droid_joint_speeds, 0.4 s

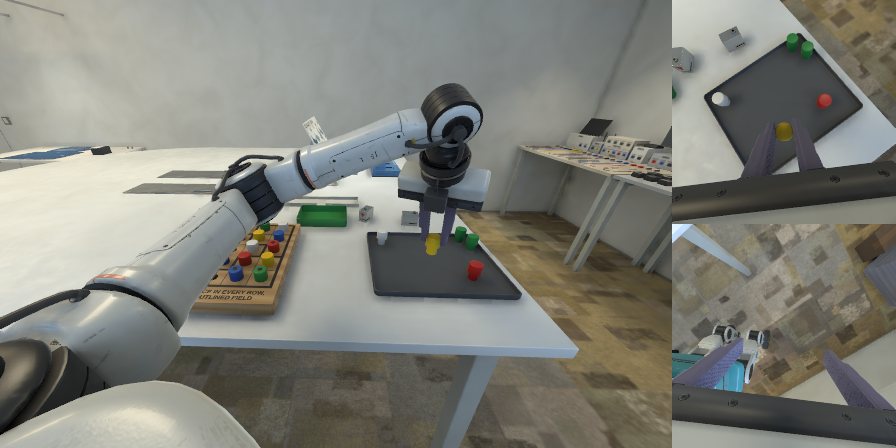R joints 2 139 25 95 -36 104 -158, 328 -339 275, 0 0 -100, 0 -100 0, 128. L joints 96 38 -71 91 -109 101 62, 589 229 118, 43 10 -90, 25 -97 1, 26. Torso joints 378. Base. Head 45 28. Camera 135 64 376, 63 62 -46, 70 -71 0

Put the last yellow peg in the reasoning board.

[-0.01, 0.01, 0.01, -0.03, 0.01, 0.02, -0.01, 0.00, 0.18, 0.80, -0.09, 0.81, 0.32, 0.15, 0.47, 0.87, -0.007, 0.000, 0.000, 0.000, 0.00, 0.00]
